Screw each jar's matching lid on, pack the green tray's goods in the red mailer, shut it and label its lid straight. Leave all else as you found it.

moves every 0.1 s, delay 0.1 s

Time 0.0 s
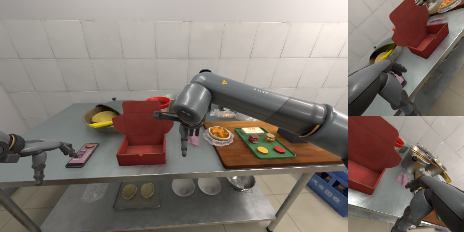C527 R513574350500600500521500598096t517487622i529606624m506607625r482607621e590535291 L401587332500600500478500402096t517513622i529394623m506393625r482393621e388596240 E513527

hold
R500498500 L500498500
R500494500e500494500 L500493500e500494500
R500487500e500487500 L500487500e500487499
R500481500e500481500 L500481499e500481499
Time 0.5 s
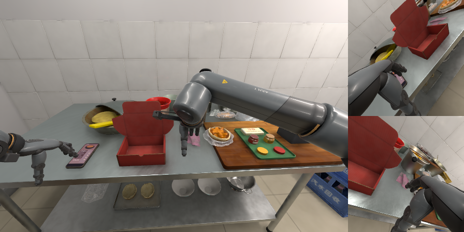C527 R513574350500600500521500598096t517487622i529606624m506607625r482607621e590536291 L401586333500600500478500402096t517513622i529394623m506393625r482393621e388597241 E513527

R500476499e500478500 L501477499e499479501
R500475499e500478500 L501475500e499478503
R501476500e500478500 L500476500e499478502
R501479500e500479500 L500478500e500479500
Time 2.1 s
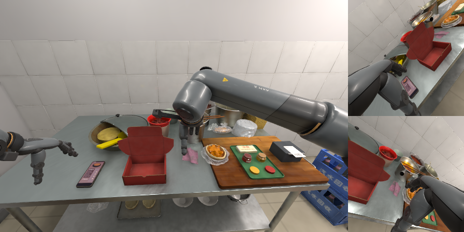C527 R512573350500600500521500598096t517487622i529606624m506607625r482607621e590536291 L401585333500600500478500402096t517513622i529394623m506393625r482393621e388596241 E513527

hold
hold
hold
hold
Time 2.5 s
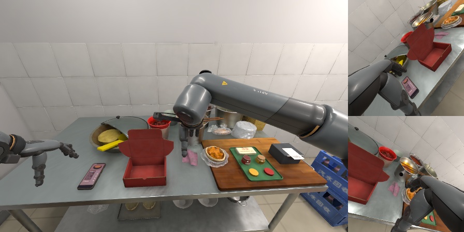C527 R513575350500600500521500598096t517487622i529606623m506607625r482607621e590535291 L401587332500600500478500402096t517513622i529394623m506393625r482393621e388596240 E513527

hold
hold
R499500499500500501500
R497502498499500503500
R495504496497499505500
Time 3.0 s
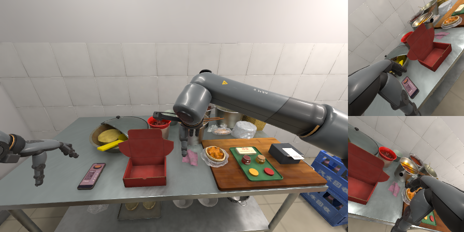C527 R512575350500600500521500598096t517487622i529606624m506607625r482607621e590535291 L401587333500600500478500402096t517513622i529394623m506393625r482393621e388596240 E513527

R492505495495499507500e503502499
R489507493494499510500e504501498
R486508490493499513500e506506498
R484508488491499516500e507510498
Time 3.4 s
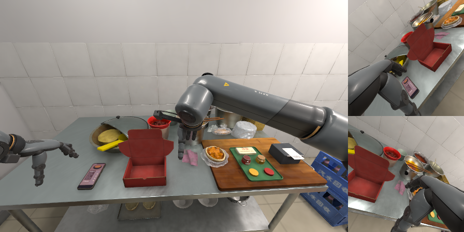C527 R509577348490599493519509598096t517487622i529606623m506607625r482607621e591537291 L401587333500600500478500402096t517513622i529394623m506393625r482393621e388596240 E513527

R481505487490500518500e507511498
R480504486489501521500e508511497
R478500485487502524500e510513496
R477496485485504527500e511514495
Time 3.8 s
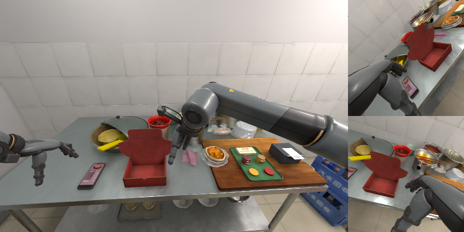C527 R500579341464591479514528595096t517487622i529606623m506607625r482607621e594541290 L401587333500600500478500402096t517513622i529394623m506393625r482393621e388596240 E513527

R477490487484506529500e510515495
R479484491482508531500e511518494
R483477496481510533500e513518492
R488472503479513535500e514517491
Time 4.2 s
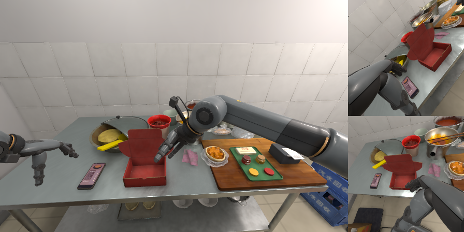C527 R489574335429561465505554584096t517487622i529606623m506607625r482607621e599548288 L401587333500600500478500402096t517513622i529394623m506393625r482393621e388596240 E513527

R495468511477516536500e514518489
R504466521475520537500e513520489
R514467532472523538500e513520488
R526472542470525538500e513521486
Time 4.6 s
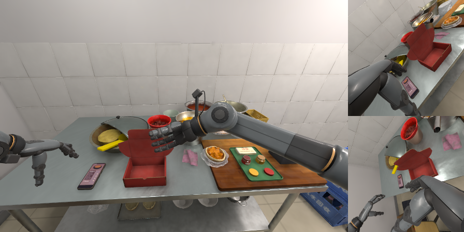C527 R485559340404505474487578562096t517487622i529606623m506607625r482607621e604555284 L401587333500600500478500402096t517513622i529394623m506393625r482393621e388596240 E513527

R540480551469528537500e513521485
R552489558467531537500e513518484
R562502560464534537500e512517484
R568515558462535537500e510515485
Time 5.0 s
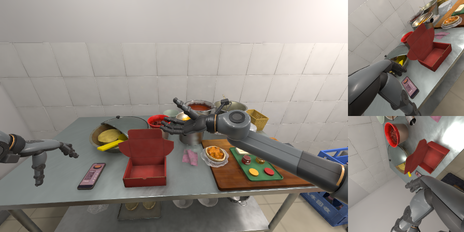C527 R500548363416452524461586533096t517487622i529606623m506607625r482607621e610563278 L401587333500600500478500402096t517513622i529394623m506393625r482393621e388596240 E513527

R567526549461535536500
R560534537460534533500
R548536523461533531500
R537536509462531528500e502496499
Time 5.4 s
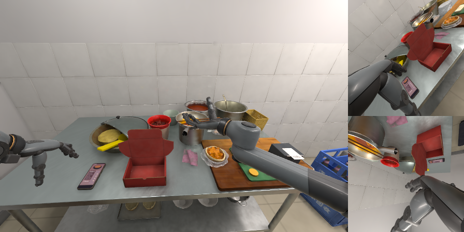C527 R530558387471455584431571514096t517487622i529606623m506607625r482607621e613568273 L401587333500600500478500402096t517513622i529394623m506393625r482393621e388596240 E513527

R531536497464529524500e502493500
R533537487464529519500e504489498
R542538480465528513500e506488495
R553539474466526507500e509485491
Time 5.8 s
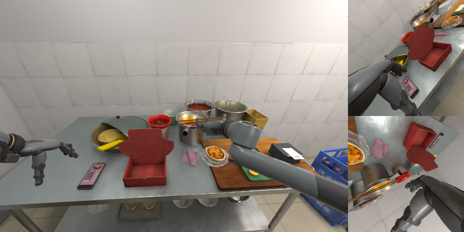C527 R548575388522506597415551516096t517487622i529606623m506607625r482607621e615565272 L401587333500600500478500402096t517513622i529394623m506393625r482393621e388596240 E513527

R562539469467522503500e513486484
R565535466469517502500e514486481
R565531463470513502500e514487478
R562525460472509503500e513488477
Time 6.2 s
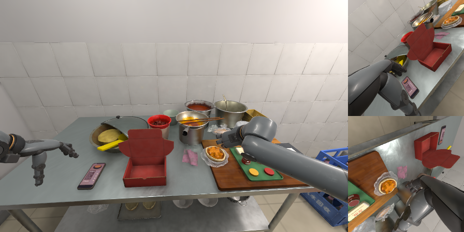C527 R574594375549550571418554518096t517487622i529606623m506607625r482607621e620559265 L401587333500600500478500402096t517513622i529394623m506393625r482393621e388596240 E513527

R555519457475506504500
R548514456477504506500
R540508456479502508500
R532503457481501510500
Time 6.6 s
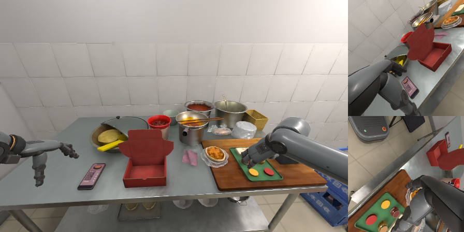C527 R598605355551575542416554505096t517487622i529606623m506607625r482607621e625555255 L401587333500600500478500402096t517513622i529394623m506393625r482393621e388596240 E513527

R524500458483500511500
R518496460486499512500
R513493462488498513500
R509491465489497513500e502486483
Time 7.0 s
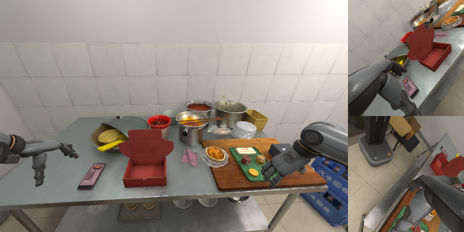C527 R608606336538590521409540493096t517487622i529606623m506607625r482607621e629550245 L401587333500600500478500402096t517513622i529394623m506393625r482393621e388596240 E513527

R505490469490497512500
R502488472492497512500
R501488475494497511500
R501488478495497510500
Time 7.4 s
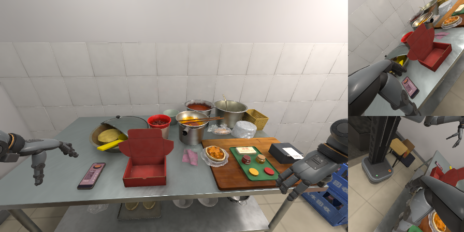C527 R610601321520598508403521484096t517487622i529606623m506607625r482607621e630544237 L401586333500600500478500402096t517513622i529394623m506393625r482393621e388596241 E513527

R500489482496498509500
R498490485497498508500
R498491488497498506500 L500500500
R498493491498498505500
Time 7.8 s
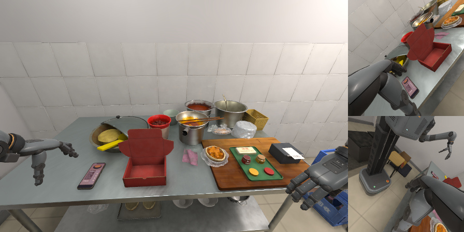C527 R609596313506600502402506480096t517487622i529606623m506607625r482607621e630542233 L401586333500600500478500402096t517513622i529394623m506393625r482393621e388596241 E513527

R499495493499499504500
R500497496
hold
hold
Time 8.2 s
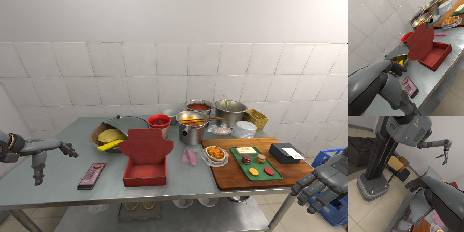C527 R609594309500600501402500478096t517487622i529606623m506607625r482607621e630541231 L401586332500600500478500402096t517513622i529394623m506393625r482393621e388596241 E513527

hold
L504501502500501499500
L514502507501504497500e500498501
L529505513502507493500e499496503
L546508518503510488500e498496505
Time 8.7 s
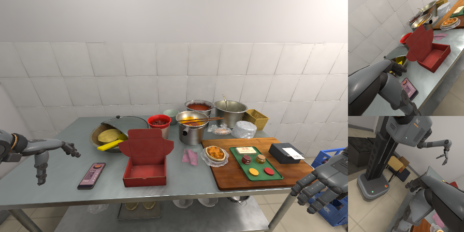C527 R609594309500600500402500478096t517487622i529606623m506607625r482607621e630541231 L404587334502600500476501403096t517513622i529394623m506393625r482393621e388596241 E513527

L563510519503513483500e497497508
L576511516502515478500e497496510
L586511510499515473500e497495512
L592510502496514469500e497494512
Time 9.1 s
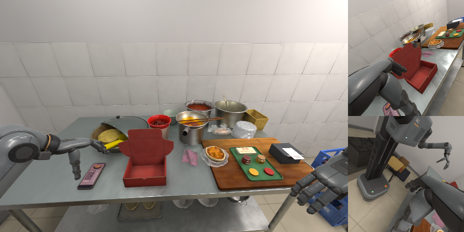C527 R609594309500600500402500478096t517487622i529606623m506607625r482607621e630541231 L430591341525597501460511409096t517513622i529394623m506393625r482393621e386594244 E513527

L592509493492512466500e498494512
L586507486488508464500e498494511
L577505482483504464500e498494510
L564505482479500466500e498494510
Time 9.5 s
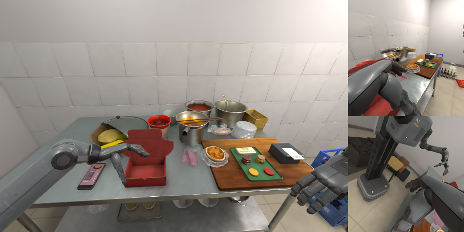C527 R609594309500600500402500478096t517487622i529606623m506607625r482607621e630541231 L470595339565574483453522415096t517513622i529394623m506393625r482393621e385591250 E513527

L551507483476496469500e498493509
L538510487476493473500e497493507
L527512490477491478500e498493506
L519514493478491483500e498494505
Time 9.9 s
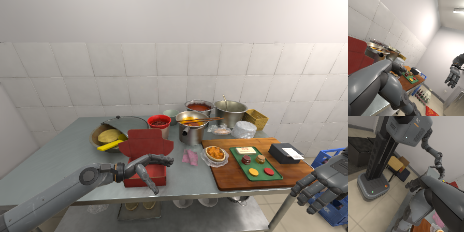C527 R609594309500600500402500478096t517487622i529606623m506607625r482607621e630541231 L494597332591529469465512407096t517513622i529394623m506393625r482393621e384588254 E513527

L512514496481492488500e498495505
L506512498486493492500e498495503
L503508498491495495500
L501504499496498498500
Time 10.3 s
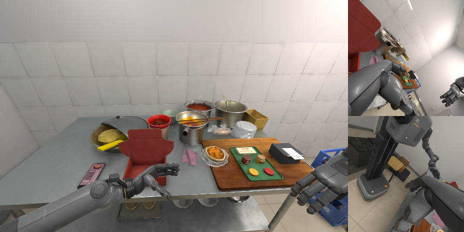C527 R609594309500600500402500478096t517487622i529606623m506607625r482607621e630541231 L500601330597503477477491403096t517513622i529394623m506393625r482393621e383586256 E513527

hold
hold
hold
B500500496
B501500485
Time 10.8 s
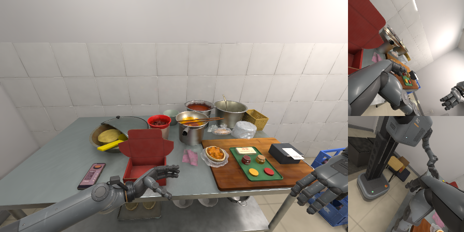C527 R609594309500600500402500478096t517487622i529606623m506607625r482607621e630541231 L500602330598500479479488403096t517513622i529394623m506393625r482393621e383586256 E513527

B501500469
R502500499 B501500453
L502500499 B502500442
R502500498 L502500499 B503500434
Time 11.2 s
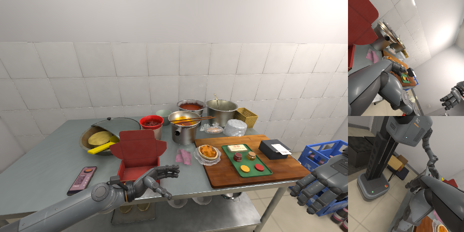C527 R609594309501600500402501478096t517487622i529606623m506607625r482607621e630541231 L500603330598500479479488403096t517513622i529394623m506393625r482393621e384586256 E513527

B502500429
B502500427
L500499499 B503500427
B503500432
